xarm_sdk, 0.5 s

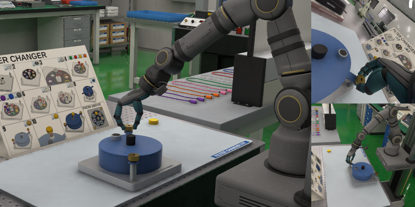R 498 135 100, 0 -1 -100, 85 53 -1, 17, tips 7 24 104, 20 53 104, 6 55 105. Base. Camera -423 1173 537, 60 -76 -26, -77 -63 4
arm.set_servo_cartesian([497.8, 134.8, 99.8, -179.6, 0.2, 121.8])
arm.set_gripper_position(182)
arm.move_thumb(7.2, 24.1, 103.8)
arm.move_index(20.0, 52.7, 104.4)
arm.move_middle(5.7, 55.3, 105.5)
base.move(0.0, 0.0, 0.0)

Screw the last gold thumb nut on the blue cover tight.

arm.set_servo_cartesian([498.3, 135.0, 100.2, -180.0, 0.1, 89.9])
arm.set_gripper_position(13)
arm.move_thumb(18.5, 52.2, 92.0)
arm.move_index(18.0, 40.7, 100.0)
arm.move_middle(4.6, 38.5, 97.5)
base.move(0.0, -0.1, 0.0)
